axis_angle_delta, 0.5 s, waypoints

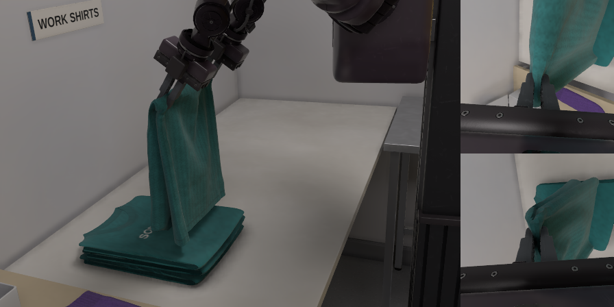R 441 19 402, 57 -6 -82, -81 9 -57, 8. L 460 201 403, 57 -6 -82, -82 9 -57, 9. Base. Camera 26 1153 687, 28 -89 -37, -96 -28 -6

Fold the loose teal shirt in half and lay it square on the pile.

right position: 0.0 0.3 0.0; rotation: -0.63 -0.49 -0.60 0.2; gripper: 0.4
left position: 0.0 0.3 0.0; rotation: -0.62 -0.47 -0.63 0.2; gripper: 0.5
base: 0.0 0.1 0.0
